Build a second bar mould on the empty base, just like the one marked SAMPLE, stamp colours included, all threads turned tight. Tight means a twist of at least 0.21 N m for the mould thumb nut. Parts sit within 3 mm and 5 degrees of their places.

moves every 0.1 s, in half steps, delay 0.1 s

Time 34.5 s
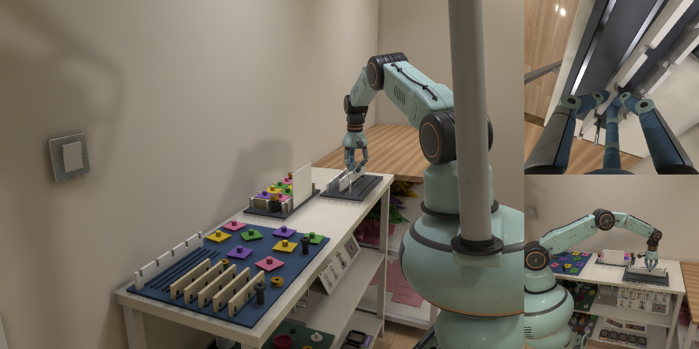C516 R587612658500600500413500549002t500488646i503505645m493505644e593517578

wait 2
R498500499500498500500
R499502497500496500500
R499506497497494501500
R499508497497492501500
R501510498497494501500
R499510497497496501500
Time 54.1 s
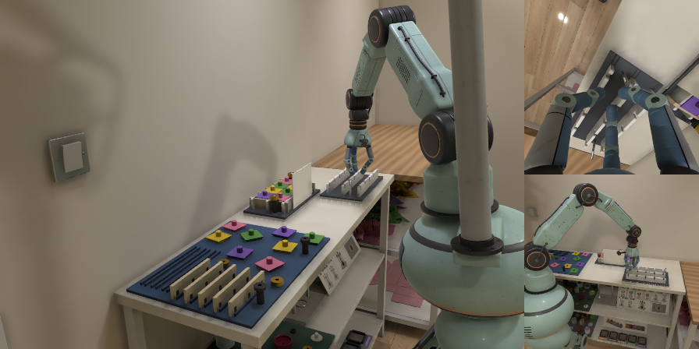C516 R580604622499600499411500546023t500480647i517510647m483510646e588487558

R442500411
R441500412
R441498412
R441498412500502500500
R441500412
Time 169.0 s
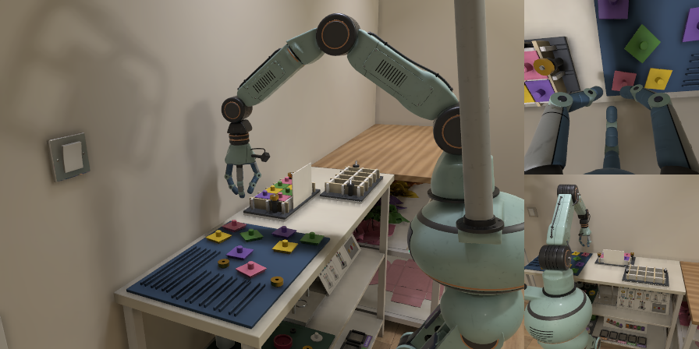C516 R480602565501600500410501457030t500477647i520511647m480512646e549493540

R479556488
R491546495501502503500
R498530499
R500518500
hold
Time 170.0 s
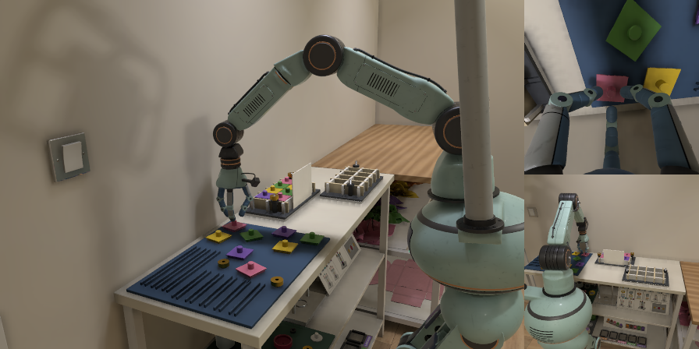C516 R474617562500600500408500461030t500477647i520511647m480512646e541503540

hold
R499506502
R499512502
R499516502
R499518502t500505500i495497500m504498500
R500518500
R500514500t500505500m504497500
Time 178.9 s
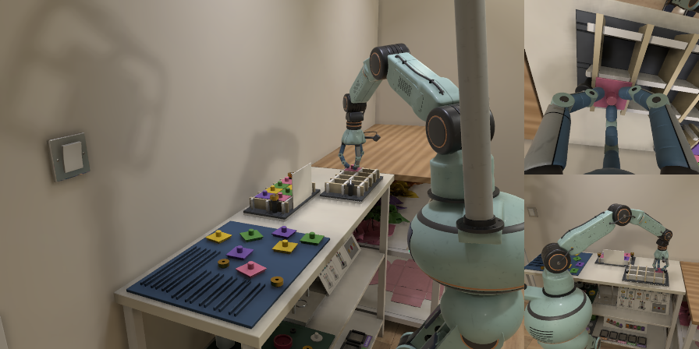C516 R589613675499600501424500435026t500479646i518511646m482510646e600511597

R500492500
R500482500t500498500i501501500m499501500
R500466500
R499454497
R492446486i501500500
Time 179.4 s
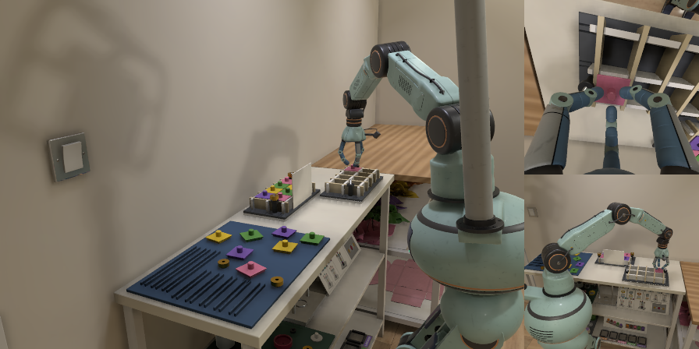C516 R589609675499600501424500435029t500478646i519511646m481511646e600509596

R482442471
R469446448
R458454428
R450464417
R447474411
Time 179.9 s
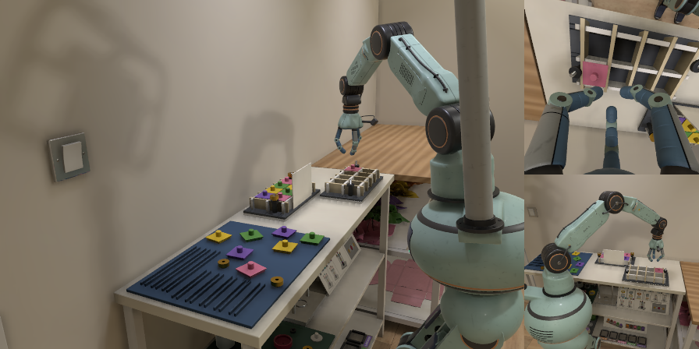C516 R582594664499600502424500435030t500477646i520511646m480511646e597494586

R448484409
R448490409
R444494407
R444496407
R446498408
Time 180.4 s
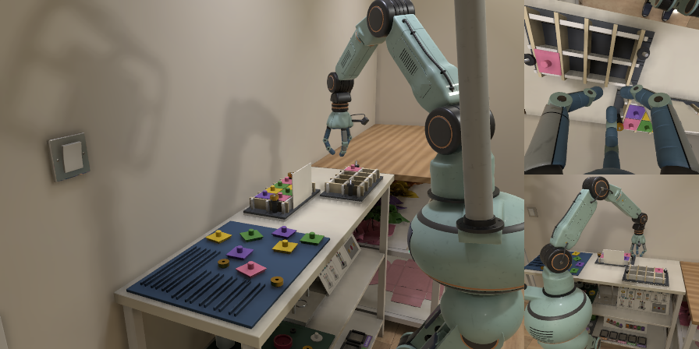C516 R567590638499600502424501435030t500477646i520511646m480511646e591479569

R446500408
R446502408
R446504408
R445506410
R446506408
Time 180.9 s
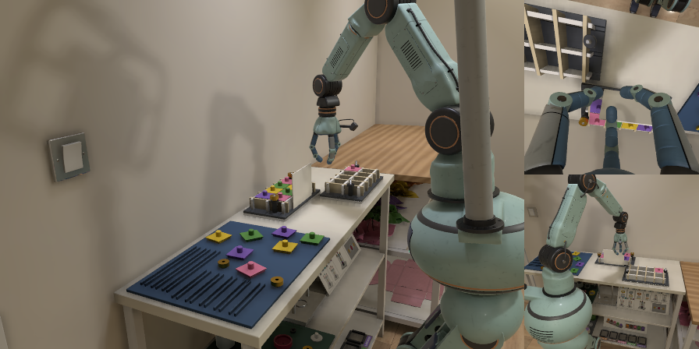C516 R552590613500600502424501435030t500477646i520511646m480511646e586471555

R444506407
R446508408
R446512408
R445514410497500501500
R447516411
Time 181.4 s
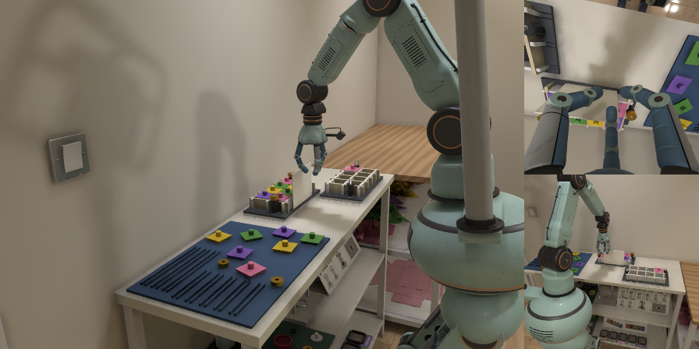C516 R537593588500600502424501435030t500477646i520511646m480511646e581469544

R447518411
R448522409
R448528409
R447534414
R451542420
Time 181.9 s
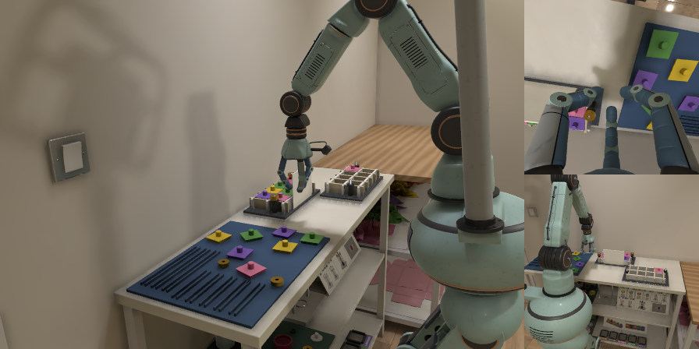C516 R522598562500600501424501436030t500477646i520511646m480511646e573470537

R458550431
R468554446
R481550469
R492544486
R498530495
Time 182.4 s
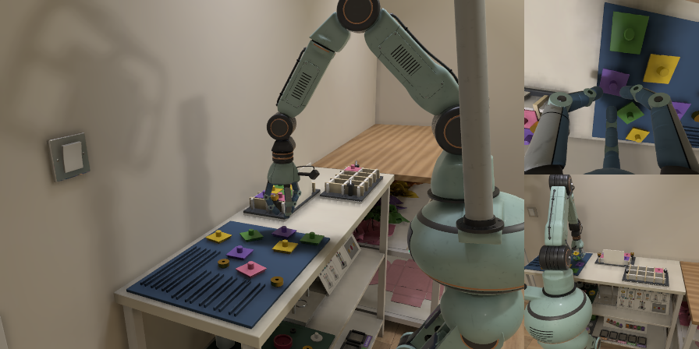C516 R512612546500600501424500436030t500477646i520511646m480511646e560478533

R499518497
R500510500
hold
hold
hold
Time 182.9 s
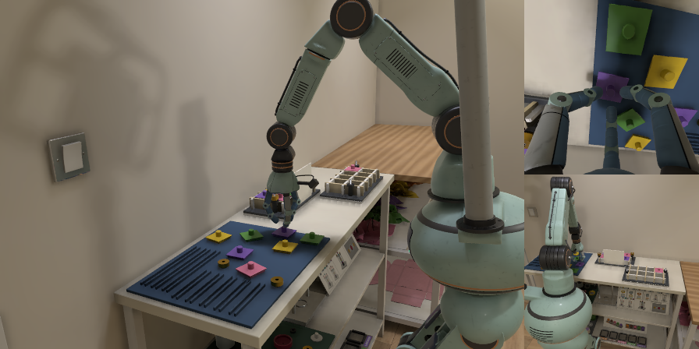C516 R512617545500600500424500435030t500477646i520511646m480511646e557481534

R500502500
hold
R500500500
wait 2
R499506502
R501512503499500497500
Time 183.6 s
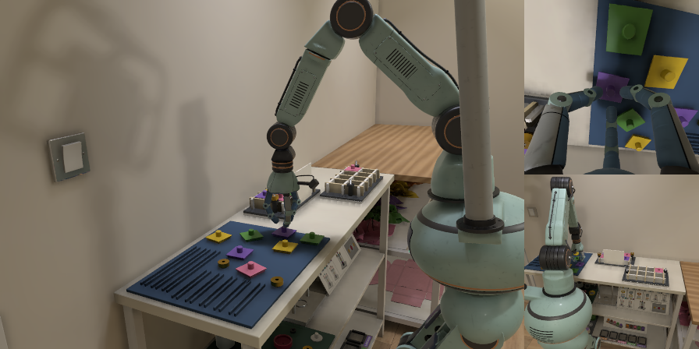C516 R512617545499600500424500435030t500477646i520511646m480511646e557481534

R501518503
R499520502t500504500i496498500m503498500
R500518500
R500512500i496498500
R500506500t500504500i496498500m503498500
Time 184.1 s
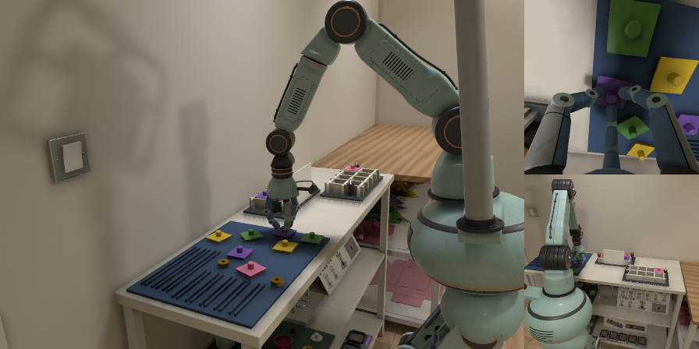C516 R512622546501600500424500435024t500480646i517510647m482510646e554484535

Rt500504500i496498500m503498500
Ri496498500m503498500
Rt500504500i496497500m504498500
Rt500504500i496497500
Ri496497500m504498501
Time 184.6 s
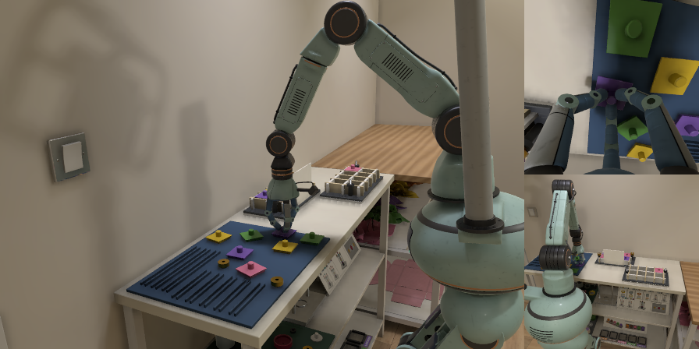C516 R512622546501600500424500435014t500485646i512507647m486508646e554485535

Rt500502499i496498498m503498498
R500502500t500507496i489494493m511494494
Rt500513493i482490488m517491489
Rt500514492i481490487m518490488
R500498500t500513493i482490488
R500492500
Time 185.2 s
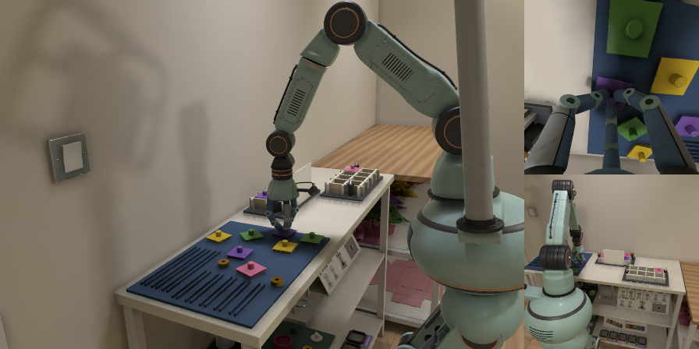C516 R512622546501600500424500435010t500487646i510506646m488506646e554485535

R500486500m517491489
R503478504
R509470512500498500500
R521468528
R534468546
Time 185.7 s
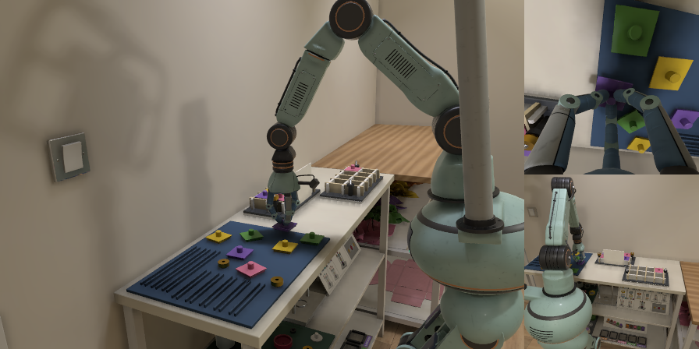C516 R513616548500600500424500435010t500487645i510506646m488506646e557482535

R546470565
R557474578
R561478584500498500500
R564480586
R562484585
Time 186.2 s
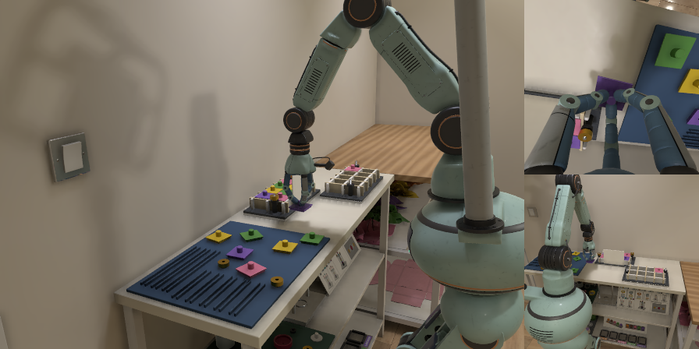C516 R528609567500600499425499434010t500487645i510506646m488506646e568475542

R562486587
R563488588501498498500
R564490586
R563490588503498499500
R563490588
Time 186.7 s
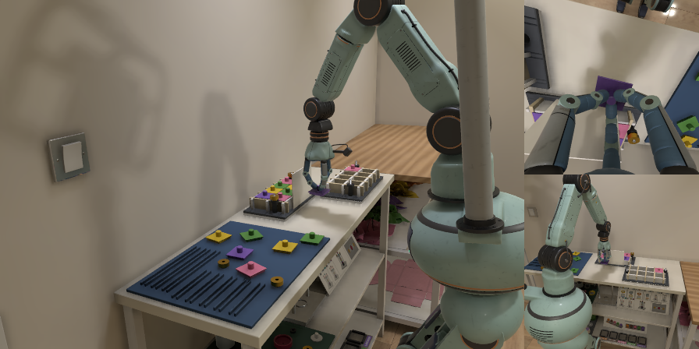C516 R545605591500600499426499433010t500487645i510506646m488506646e578473551

R564492586
R563492588501498498500
R563490588
R563490588
R564492586
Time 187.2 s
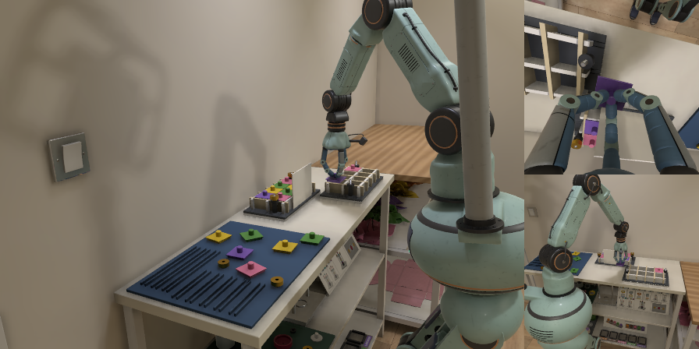C516 R563603616500600500427500432010t500487645i510506646m488506646e586475562

R564494586503498499500
R563494588
R563494588
R563496588
R563498588501498498500
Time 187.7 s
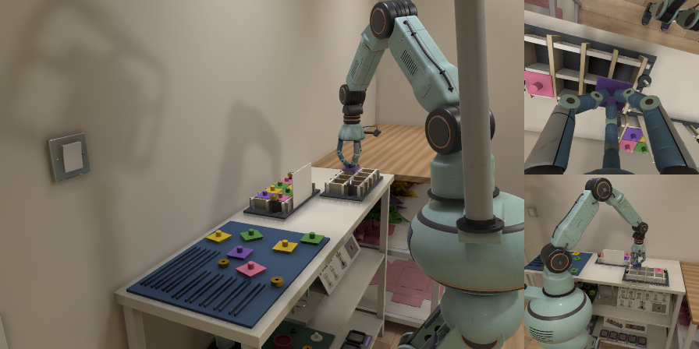C516 R581601640500600500427500431010t500487645i510506646m488506646e594481574

R564502586
R561504584502498501500
R556508577
R546514562
R532520545i483489489
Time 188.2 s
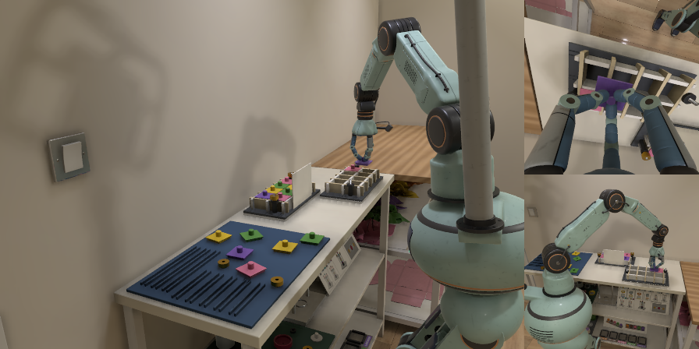C516 R598602662500600500428500430010t500487645i510506646m488506646e603493587

R520524530
R508520514
R503516504
R501510498
hold
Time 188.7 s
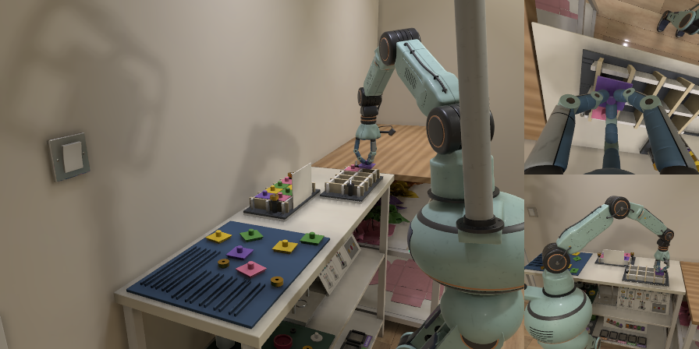C516 R602607667500600500428500430010t500487646i511506646m488506646e605500593

R500500500
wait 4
R500502500501498498500
R499506502499498497500
R499510502499498497500
R500512500
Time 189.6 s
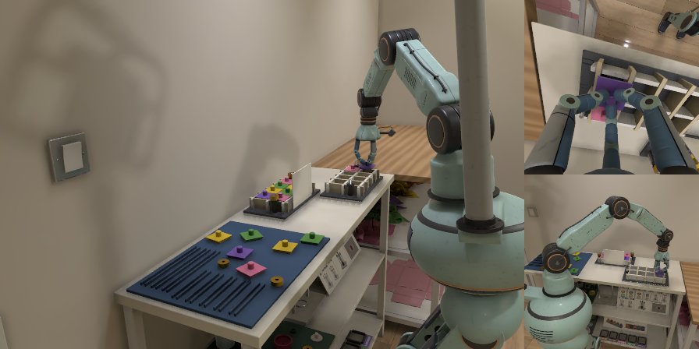C516 R602608667501600501429501430010t500487646i511506646m488506646e605501593

R500512500
R500510500
R500508500
R500508500
R500510500
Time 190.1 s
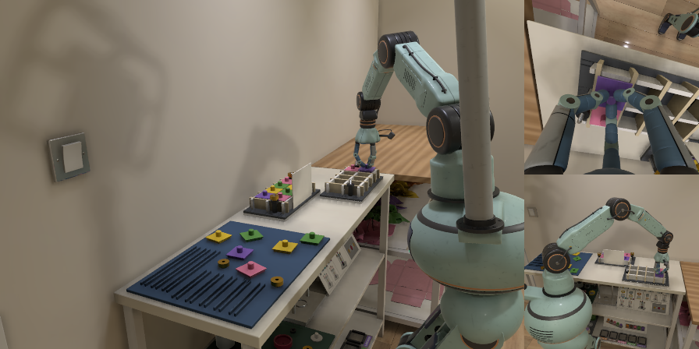C516 R602611668501600501429501429010t500487646i511506646m488506646e605502594

R500508500
R500506500
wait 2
Rt500508496i489494494m511494494
R500500500t500501499i498499499m502499499
Rt500498500i501501500m499501500
R500500500t500496500i503502500m497502500
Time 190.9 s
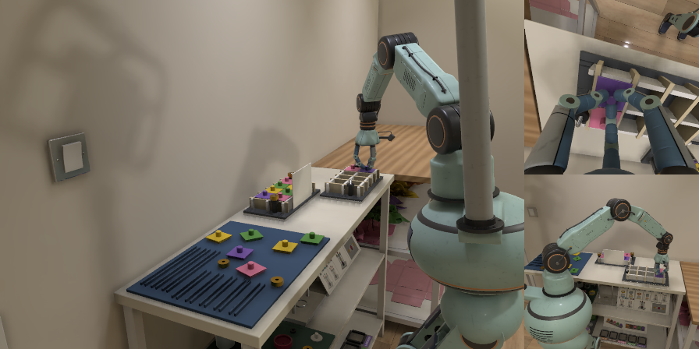C516 R602613668501600501429501429011t500486646i511506646m488507646e605503594

Rt500494500i507504500m495503500
Rt500493500i508504500m494504500
Rt500496501i505503501m496503501
hold
R500498500
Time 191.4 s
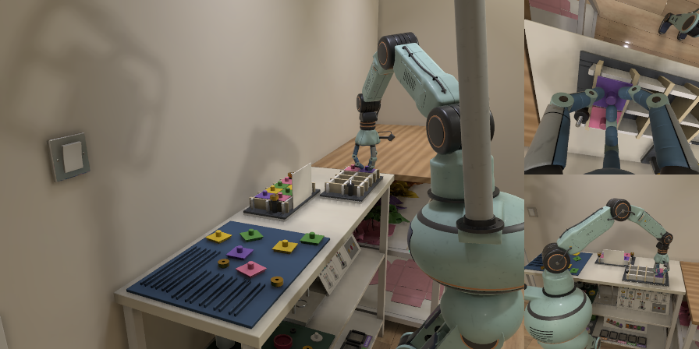C516 R602613668501600501429501429026t500479646i518510646m482510646e605503594

R500492500
R500482500t500498500i501501499m499500500
R499470497
R496460491
R487462474498500499500
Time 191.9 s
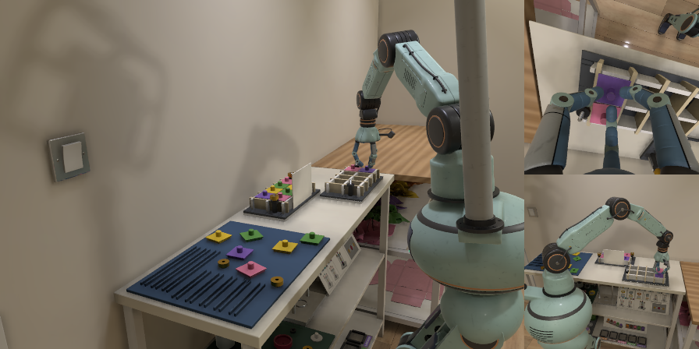C516 R602609667501600501429502429029t500477647i519511646m480511647e605501593

R475468454
R463478431
R455486416
R451494407
R451500404499500502500
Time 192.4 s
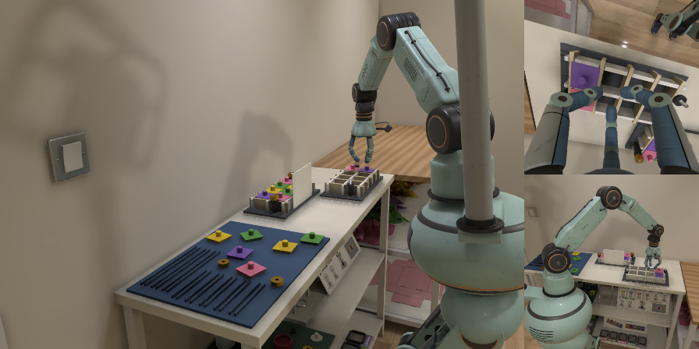C516 R594601653502600501429502429030t500477647i520512646m480511647e600488583

R451504404
R449506403
R449508403
R449508403
R451506404
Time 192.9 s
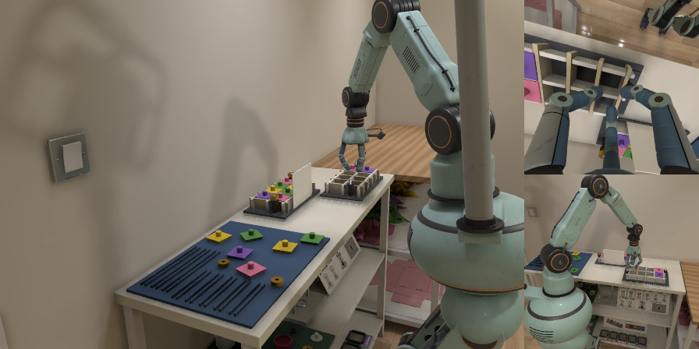C516 R580603626501600501429502429030t500477647i520512646m480511647e593477568

R451506404
R450508401
R451508404
R449508403
R451506404
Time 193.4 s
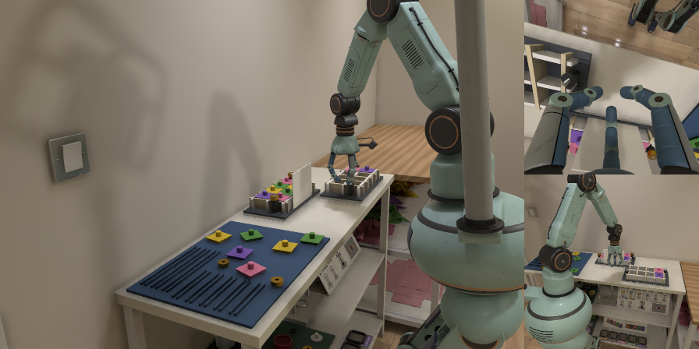C516 R566605599501600501429502429030t500477647i520512646m480511647e587471555

R451506404
R449508403
R449508403498500503500
R448508405
R449508403
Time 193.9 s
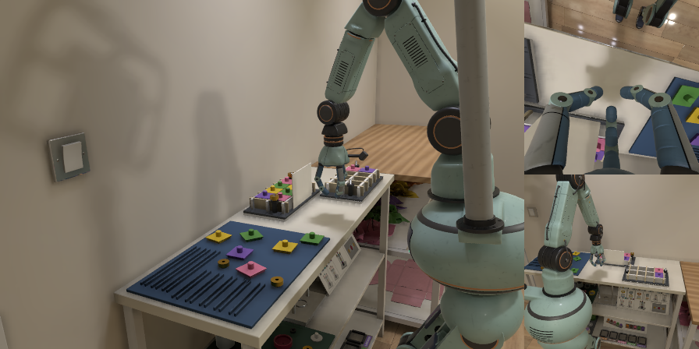C516 R552607572501600501429501429030t500477647i520512646m480511647e581468543

R449508403
R447508402
R450508406
R454512415
R458518427
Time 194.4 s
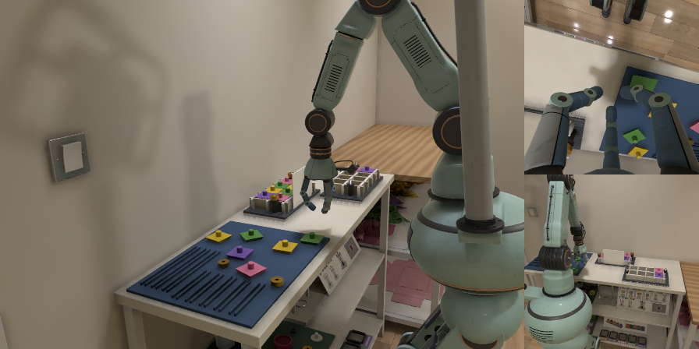C516 R538609546500600501429501429030t500477647i520512646m480511647e574469532

R470526447
R480530466
R490524485
R497516496
R500510500
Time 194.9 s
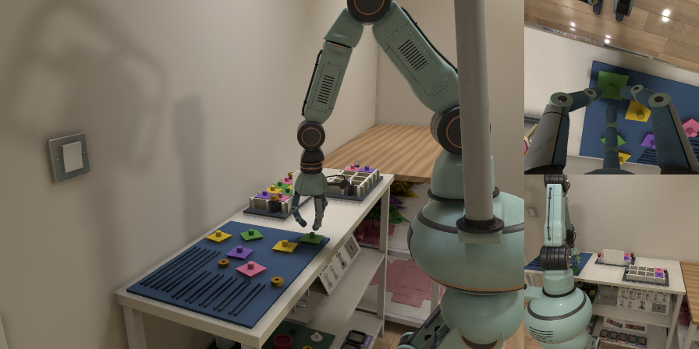C516 R531615533500600500429500429030t500477647i520512646m480511647e565473528

R500506500
hold
hold
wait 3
R502506501500498500500
R501514503
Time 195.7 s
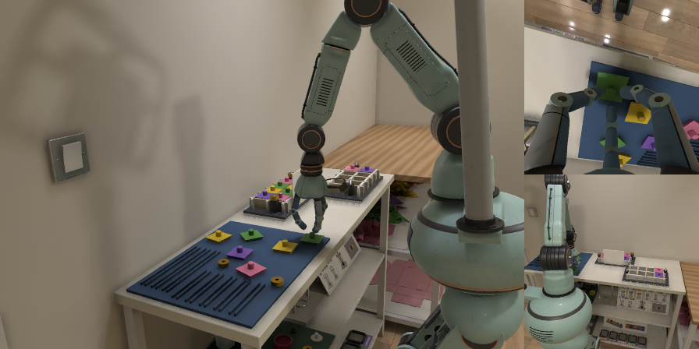C516 R531617533500600500429500429030t500477647i520512646m480511647e564474528

R499518502
R500520500t500505500i497498500m505498500
R500518500
R500514500t500505500i497498500m505498500
Rt500505500i496498500m505497500
